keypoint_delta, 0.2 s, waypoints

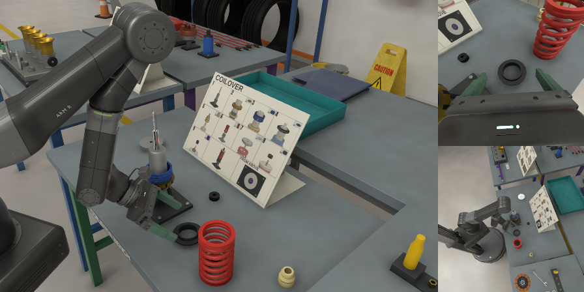R -103 668 713, 79 61 -1, -1 0 -100, 108. Base. Camera 724, 1 52 85, 100 -2 0

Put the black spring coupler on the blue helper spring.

R508507499 B500500500
